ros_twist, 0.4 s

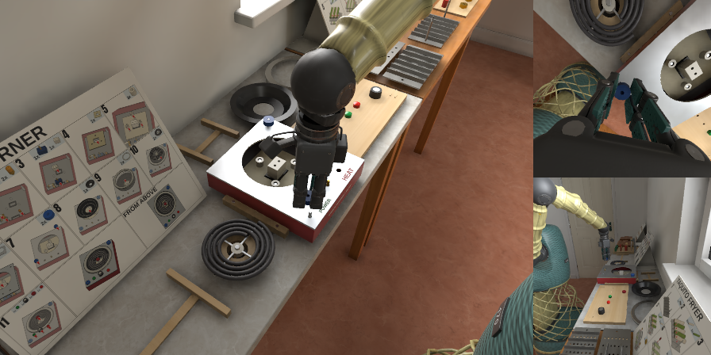R 543 -26 126, 0 0 -100, 50 -87 0, 22. Camera 355 396 664, 37 -57 -74, -83 -56 1

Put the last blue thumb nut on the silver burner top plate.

twist: {linear: {x: -0.012, y: -0.009, z: -0.039}, angular: {x: 0.00, y: 0.00, z: 0.00}}
gripper: {position: 0.012}
